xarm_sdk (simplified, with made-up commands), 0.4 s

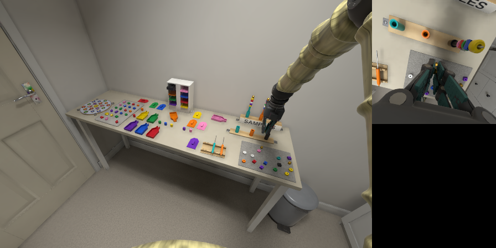R 813 -338 933, 1 0 -100, -24 -97 0, 8. Camera 136 11 1455, 78 11 -62, 14 -99 0
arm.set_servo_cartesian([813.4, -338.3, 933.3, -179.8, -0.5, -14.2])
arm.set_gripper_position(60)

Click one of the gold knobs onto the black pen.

arm.set_servo_cartesian([842.3, -379.9, 996.2, -179.9, -0.4, -14.1])
arm.set_gripper_position(0)
